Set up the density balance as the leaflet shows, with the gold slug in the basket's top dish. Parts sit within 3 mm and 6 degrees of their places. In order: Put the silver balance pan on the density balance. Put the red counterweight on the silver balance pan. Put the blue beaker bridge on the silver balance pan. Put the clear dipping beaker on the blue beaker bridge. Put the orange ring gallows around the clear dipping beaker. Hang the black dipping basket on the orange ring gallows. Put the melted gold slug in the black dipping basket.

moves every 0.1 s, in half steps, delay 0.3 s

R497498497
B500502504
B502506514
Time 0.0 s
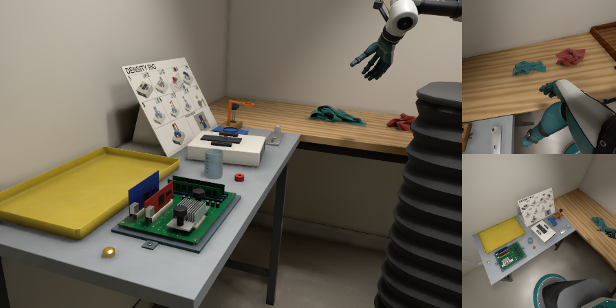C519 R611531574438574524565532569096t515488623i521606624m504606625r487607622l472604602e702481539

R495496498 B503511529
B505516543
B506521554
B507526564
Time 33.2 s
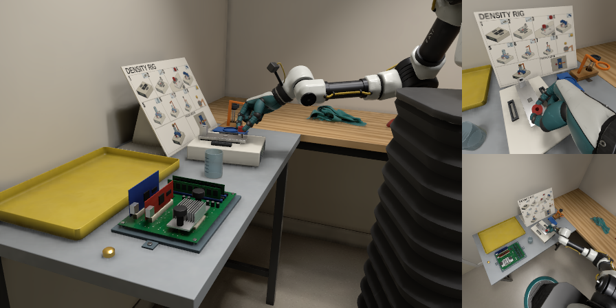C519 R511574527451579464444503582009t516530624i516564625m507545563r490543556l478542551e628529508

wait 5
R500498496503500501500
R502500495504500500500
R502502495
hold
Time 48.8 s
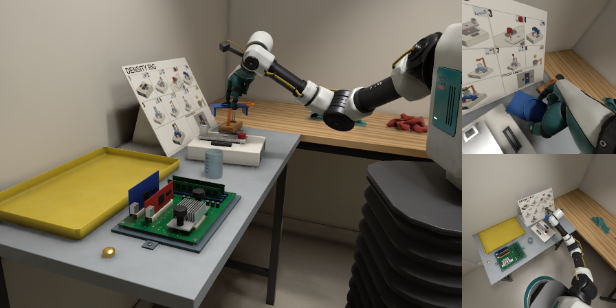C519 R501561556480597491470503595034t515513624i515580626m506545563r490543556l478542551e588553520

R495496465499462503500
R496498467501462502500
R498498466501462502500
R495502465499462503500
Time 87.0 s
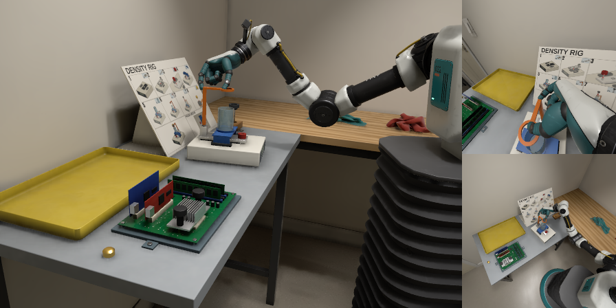C519 R487545532488574434402501519035t515513624i515581626m507545563r490542556l478541551e578559541

R503502497
R503502497
hold
hold
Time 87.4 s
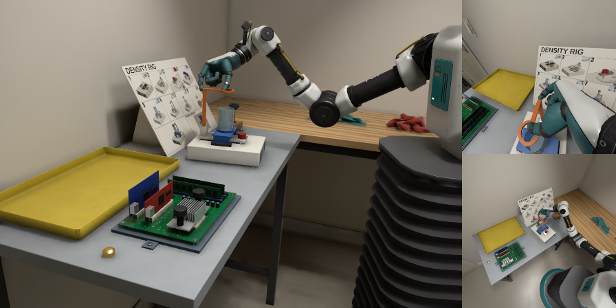C519 R487546532488574434402501519035t515513624i515581626m507545563r490542556l478541551e579560542

R502496499
hold
hold
hold
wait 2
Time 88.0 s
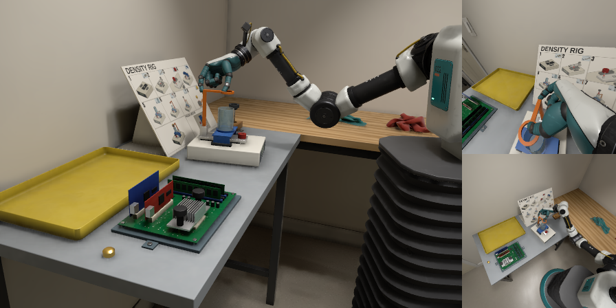C519 R487546532488574434402501519035t515513624i515581626m507545563r490542556l478541551e579560542

hold
R502498499
R501502497
R501504497
R503506497t502518497r500501499l500501499
R504508498
R504510498
R501510497
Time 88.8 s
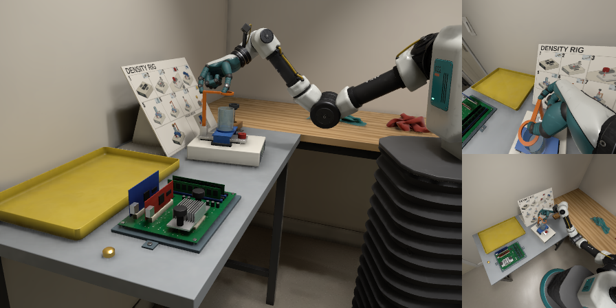C519 R487548532488574434402501519035t515513624i515581626m507545563r490542556l478541551e579561542

R501510497
R501508497
R504508498
R504506498
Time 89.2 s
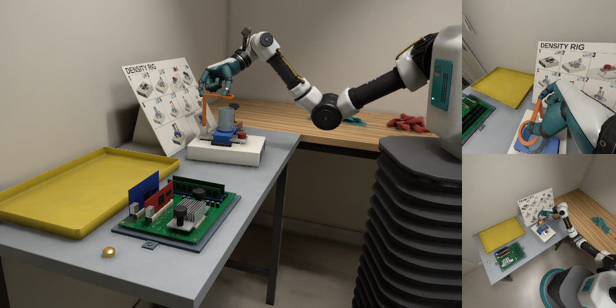C519 R487551532488574434402501519035t516513624i515581626m507545563r490543556l478542550e580562541

hold
R501498497
hold
hold
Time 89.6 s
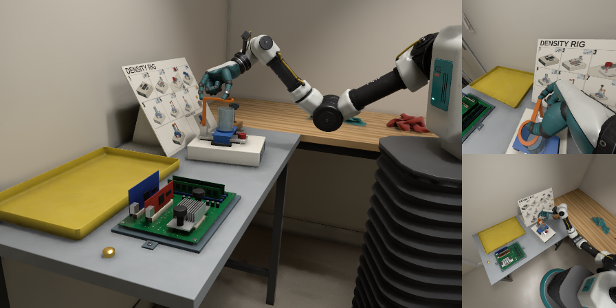C519 R487553532488574434402500519035t516513624i515581626m507545563r490543556l478542550e581563542

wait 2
Rt501514499i501486499
Rt500505500i500495500
Rt500499500i500501500
Rt500497500i500503500
Rt500495500i500505500
Rt499490500i500510500m500499505r500499504l501498504
Rt499492500i500507500m500498507l501497504
Rt499495500m500498508r500498507l500499504
Rt500499500m500500506r500499504l500499502
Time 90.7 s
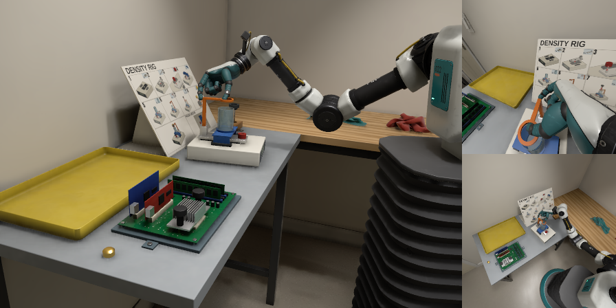C519 R487553532488574434402501519042t516508624i515586626m507545563r490543556l478542551e581563541

Ri500499500m499501505r500500502l500500502
R504494498t500501500r500500502
R504486505r500500502l501500502
R506478513
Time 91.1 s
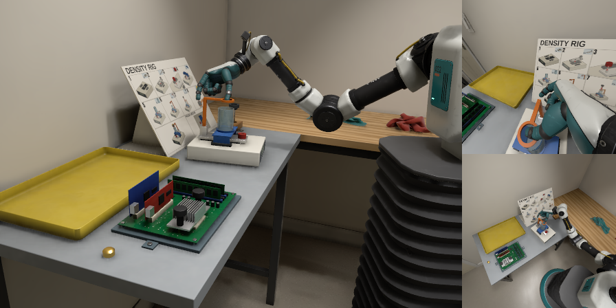C519 R487553532488574434402501519050t515502624i515591626m507543572r490541562l478540555e581563541

R507464525r500500502l500500502
R511458539498502501500l500500502
R519470562496508502500
R529496584495512502500r500500501
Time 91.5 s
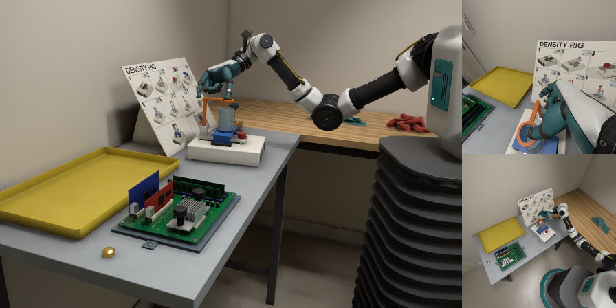C519 R487550534488574434402501519050t515502624i515591626m506544574r490541564l479539557e581561544

R534514596495516502500
R536522600494518505500
R534524596494520505500
R534526596493520503500
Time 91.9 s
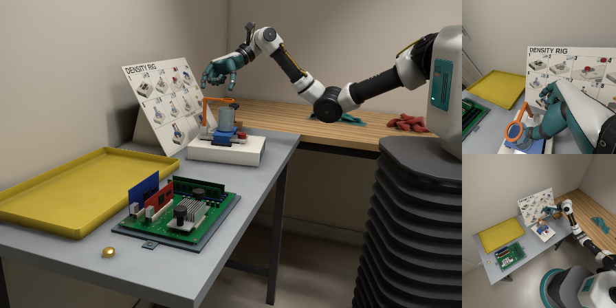C519 R491547548483572432403500525050t515502624i515591626m506544574r490541566l478539559e590557557

R534524595493518503500
R535526598493518503500
R535526598494520505500
R535524598494520505500
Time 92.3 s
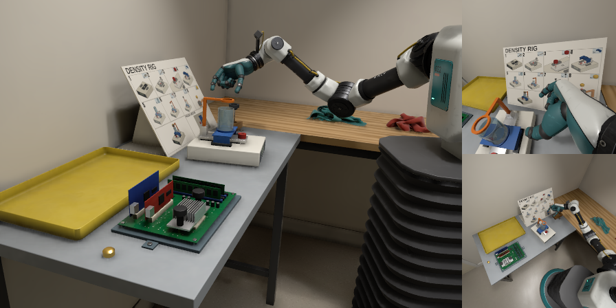C519 R497552569472568432407499538050t515502624i515591626m506544574r490541566l478539559e605554570

R534524596493518503500
R535524594493518503500
R533524588495518502500
R530522581495516502500
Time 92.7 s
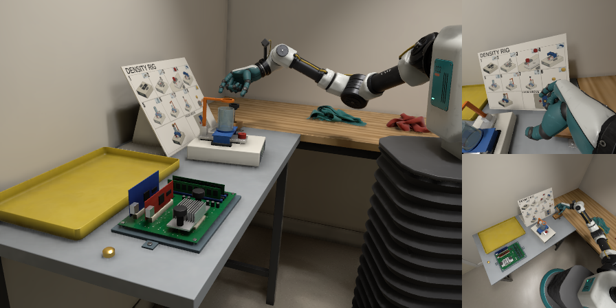C519 R503558590461563433413499550050t515502624i515591626m506544574r490541566l478539559e616548577

R526516567495514504500
R523514560497512503500
R520512550498510501500
R516508537498508501500
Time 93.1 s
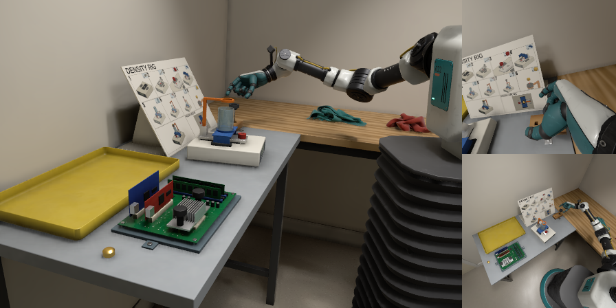C519 R509564609452559435420500560050t515502624i515591626m506544574r490541566l478539559e619544579

R511502519
R506498504500502500500
hold
hold
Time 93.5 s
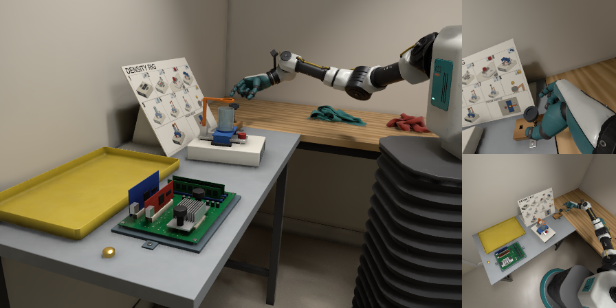C519 R512567619447557438424500565050t515502624i515591626m506544574r490541566l478539559e617543579

hold
R492508486t500505500i500497500
R481520473
R476528465t500505500i500497500
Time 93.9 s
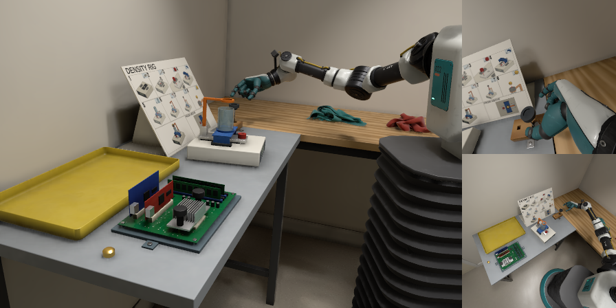C519 R512567620447557438424500565050t515502624i515591626m506544574r490541566l478539559e618543579

R478524470t500504500i500497500
R483520477t500503500i500497500
R489514481i500497500
R496506486i500499500
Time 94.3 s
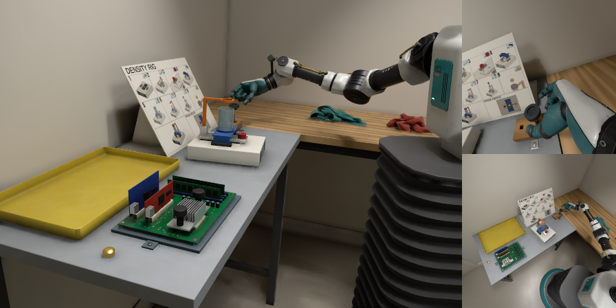C519 R508572614447557438424500565042t515508624i515587626m506544574r490541566l478539559e615548577

Rt500507500i500494500m500500499r500500499l501500499
Rt500502500i500498500m501500500r500499500l501500500
Rt501509499i501491499m501500498r500500498l500500499
Rt500497500i500502500m500500501r500500501l500500501
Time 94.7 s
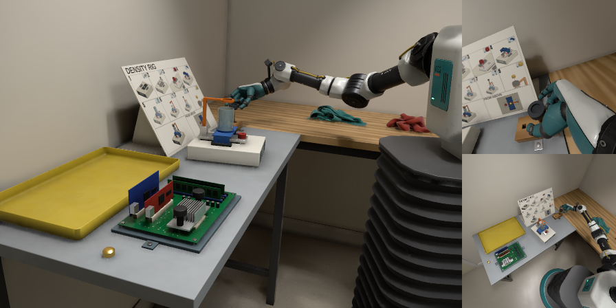C519 R506575612447557438424500565038t515511624i515584626m506544574r490541566l479539559e614550576

Rt500503500i500495500
Rt500503500i500495500r500500501
Rt500504500i500495500
Rt500504500i500495500
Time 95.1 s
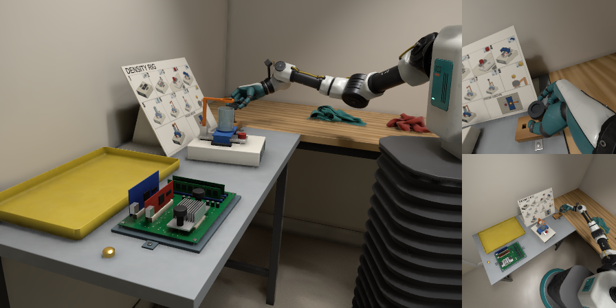C519 R506575612447557438424500565033t515514624i515580626m506544574r490540566l479539559e614550576

Rt500504500i500495500
hold
Rt499500500i500499500
Rt500506499i500493499m500500499r500500499l500500499
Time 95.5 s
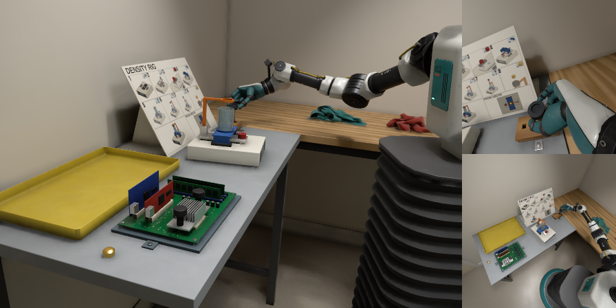C519 R506575612447557438424500565024t515519624i515573626m506544574r490540566l479539559e614550576

Rt501513498i501487497m500500497r500500497l500500497
Rt502517496i502482495l501500497
Rm500500497r500500497
Rt501518496i502483496m500500497r500500497l501501498
R501488497m500500497l501500498
R501472497m500500497r500500497l500500498
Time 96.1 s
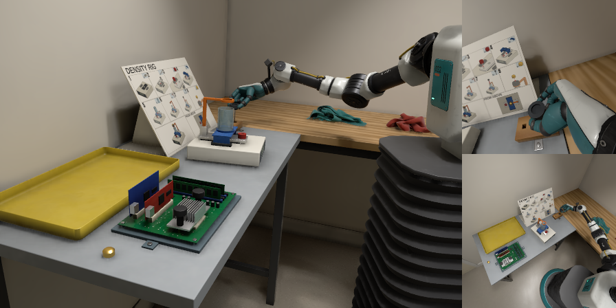C519 R506575612447557438424500565022t515520624i516571625m506544571r490540563l479539556e614550576

R503458497m500500497r500500497l500500498
R504452498
R504458498m500500497r500501497l500501498
hold
Rt502518497m500500497l500501498
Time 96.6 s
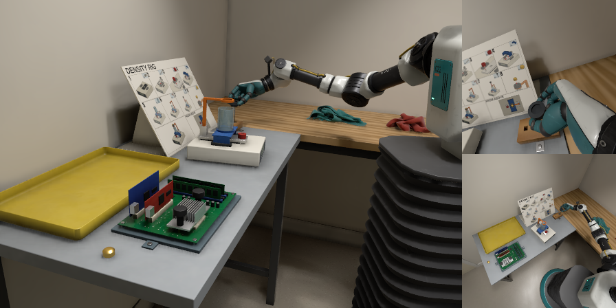C519 R506570612447557438424500565022t515520624i516571625m506544567r490540559l479540554e615548577

hold
Rm500501498r499501499l500501499
R504490494
R501472482
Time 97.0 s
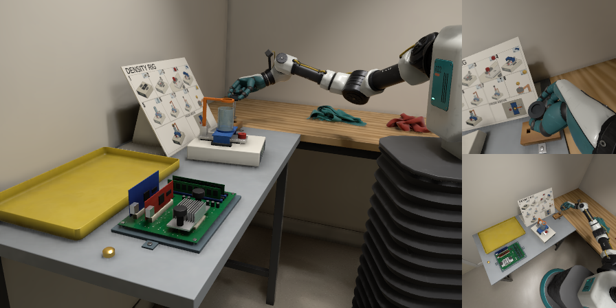C519 R506566612447557438424500565022t515520624i515571625m506544564r490541557l478541552e615547577

R500450470r500502499
R500428456
R498412446500498500500
R497402440500496500500
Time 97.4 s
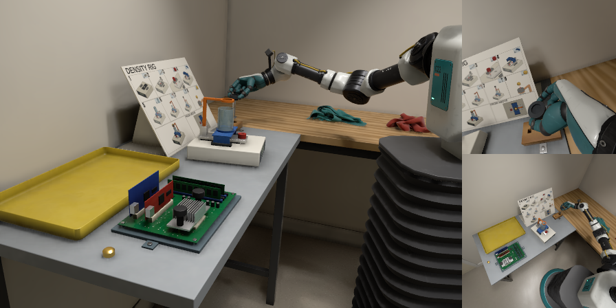C519 R505563610447557438424500565022t515521624i515571625m506545563r490542556l478542551e617546578

R496400436500496500500
R495404430500496500500
R493410422500496500500
R494424413500496500500
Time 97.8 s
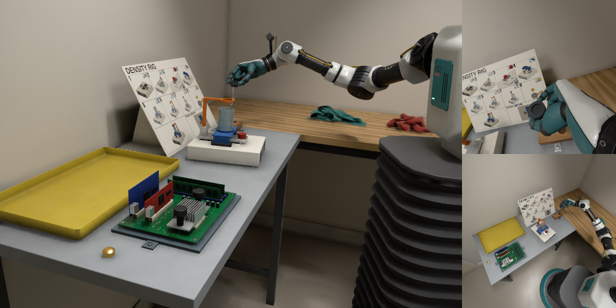C519 R504543598448558437423500564022t515521624i515571625m506545563r490543556l478542551e620541581

R493436402500494500500
R492458394499494498500
R490476389499494498500
R489488382500494500500
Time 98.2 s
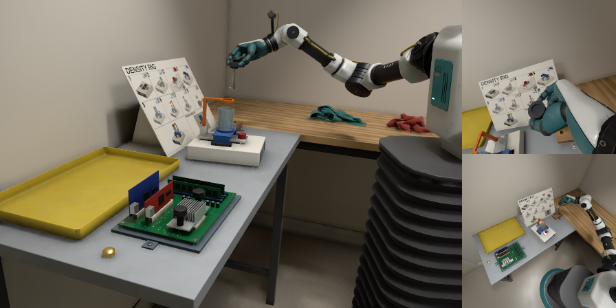C519 R503529583449558436422501562022t515521624i515571625m506545563r490543556l478542551e616542579

R489494382500494500500
R490496389500494500500
R490496395499494498500
R492496405
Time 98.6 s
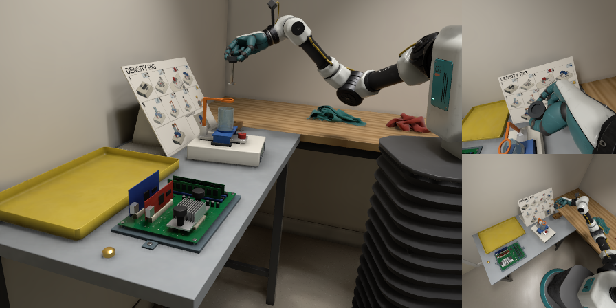C519 R501525560452558434419501559022t515521624i515571625m506545563r490543556l478542551e605552571

R495498415500496500500
R495500430500496500500
R497502444t503518496
R499508463500498500500
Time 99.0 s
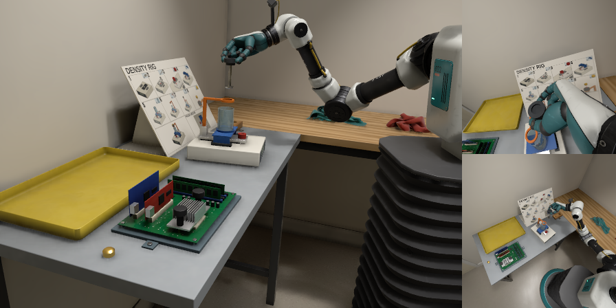C519 R499525538455558432418502557022t515521624i515571625m506545563r490543556l478542551e591562554

R499514478
R500514491
R501508497
R502504499
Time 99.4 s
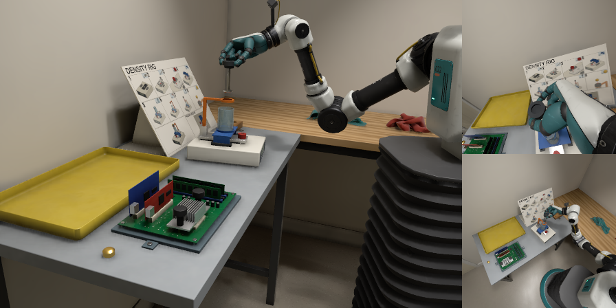C519 R499527530456558432417502555022t516521624i515571625m506545563r490543556l478542551e587566545

R503502497
hold
hold
hold
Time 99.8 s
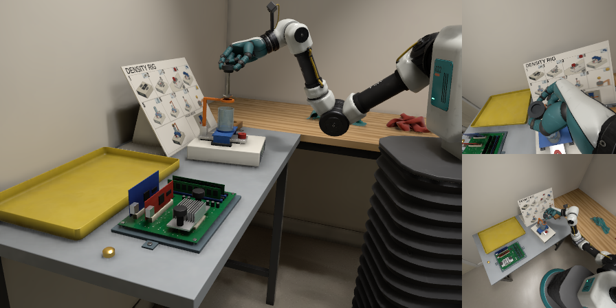C519 R499530529456558431417502555022t516521624i515571625m506545563r490543556l478542551e588568544

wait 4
R501498497503500501500
R499500498505500502500
hold
R502500499t501518496
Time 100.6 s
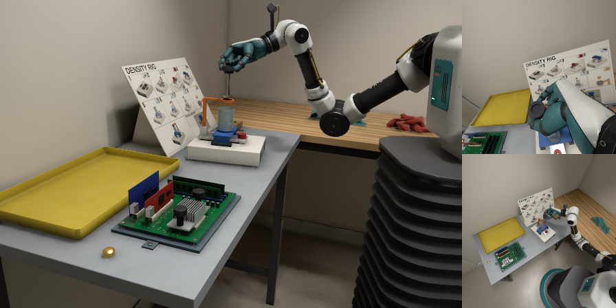C519 R498530529456559432417501555022t516521624i515571625m506545563r490543556l478542551e588568544

R504502498
R503504497
R501504497
R501504497
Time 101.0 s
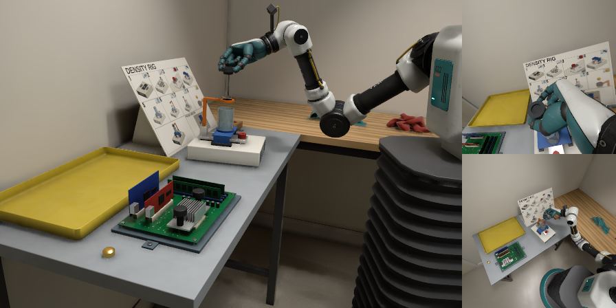C519 R498531529456559433417500555022t516521624i515571625m506545563r490543556l478542551e588568544

hold
hold
hold
hold
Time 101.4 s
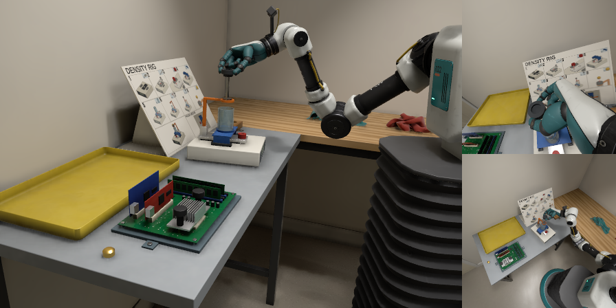C519 R498532529456559433417500555022t516521624i515571625m506545563r490543556l478542551e589569544

hold
R503498497
R503498497498500501500
hold
R501498497
R501502497
R503506497
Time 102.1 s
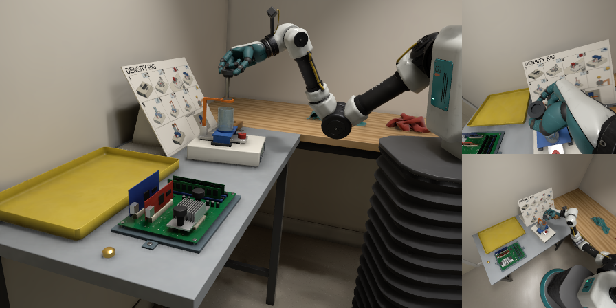C519 R498532529455558432417501555022t516521624i515571625m506545563r490543556l478542551e590569544

R503508497
R502510499
R501512497
R501514497t500518496
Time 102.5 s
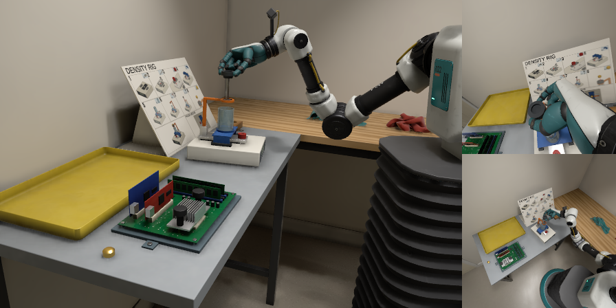C519 R498534529455558432417501555022t516521624i515571625m506545563r490543556l478542551e591570544

R503518497
R503520497
R503522497
R501522497
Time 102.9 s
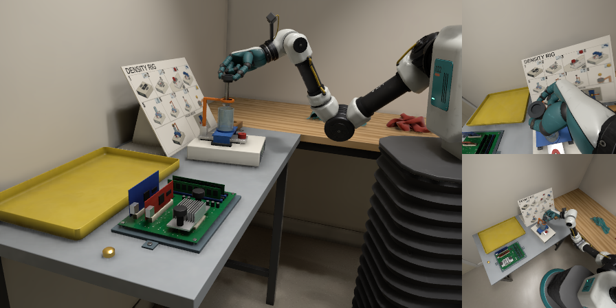C519 R498537529455558432417501555022t515521624i515571625m506545563r490543556l478542551e593572544

R501522497
R502520499
R504520498
R501518497
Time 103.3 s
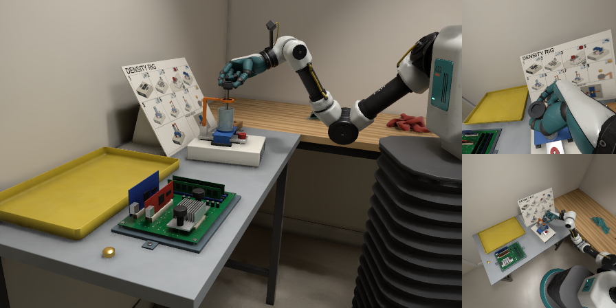C519 R498542529455558432417500555022t514521624i515571625m506545563r490543556l478542551e596575543

R501516497
R501514497
R501512497
R501510497
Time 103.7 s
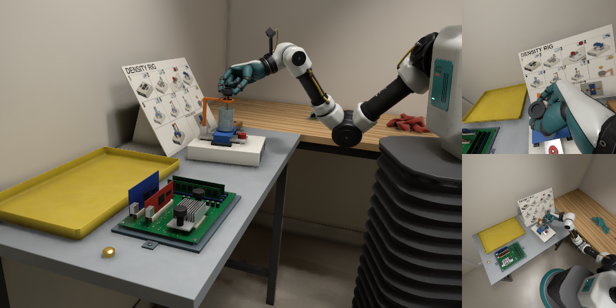C519 R498547529456558432417501555022t514521624i515571625m506545563r490543556l478542551e599577543

R501508497
R501506497
R499506498t503518496
R499504498
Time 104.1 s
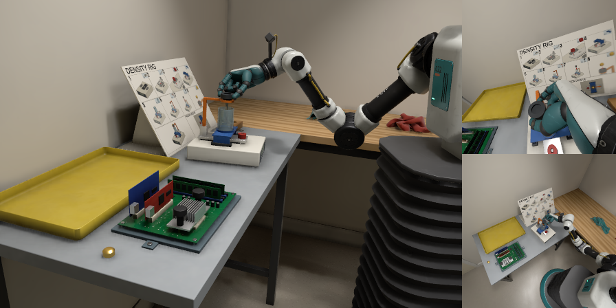C519 R498550529455558432417501555022t514521624i515571625m506545563r490543556l478542551e600578542

hold
hold
Rt500509498i500492498
Rt499500500i500501500
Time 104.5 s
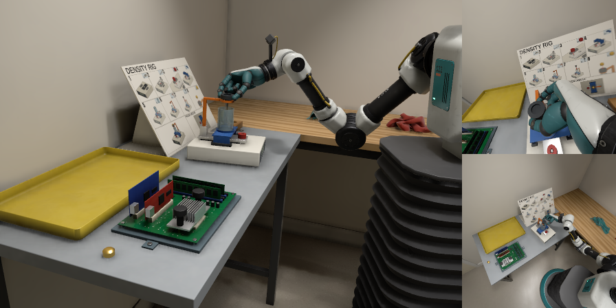C519 R498551529455558432417500555022t515520624i516571625m506545563r490543556l478542551e601578542

Rt500498500i500503500
Rt500497500i500505500
Rt500492500i499511501m500499503r500499502l500499501
Ri498513501m500499507r500498505l501497503
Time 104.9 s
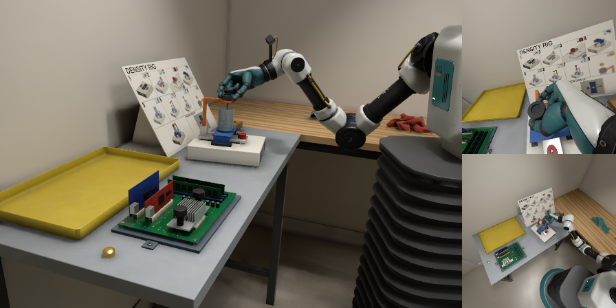C519 R498551529455558432417500555025t515518624i517571625m506545563r490543556l478542551e601578542

Rt500495500i497514500m500498507r500499504l501498505
Rt500499500i497512500m500499507r500498506l500499503
Ri498507499m500500505r500499505l500500502
Ri500498500m500501504l500500502
